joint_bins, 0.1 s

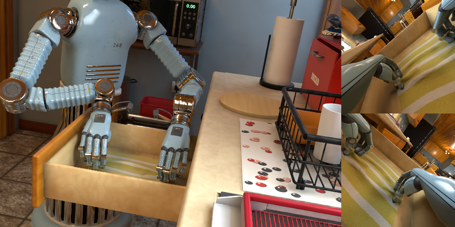R joints 32 43 -49 125 -5 -107 93, 480 -186 736, 3 2 -100, 81 -58 1, 22, tips 16 70 128, 25 108 127, 7 108 127, -11 108 122, -27 111 106. L joints 54 29 -45 80 48 -44 3, 634 -45 736, 1 -1 -100, -70 71 -2, 22, tips 16 -70 128, 25 -109 127, 6 -108 127, -11 -109 122, -28 -111 106. Torso joints 303. Camera 1481 -729 1302, -74 59 -32, 59 80 11

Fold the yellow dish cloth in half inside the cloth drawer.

128 128 128 128 128 128 128 33 128 128 128 128 126 128 128 127 128 128 126 128 128 126 128 128 128 128 127 128 129 127 34 128 128 128 128 130 128 128 129 128 128 130 128 128 130 128 128
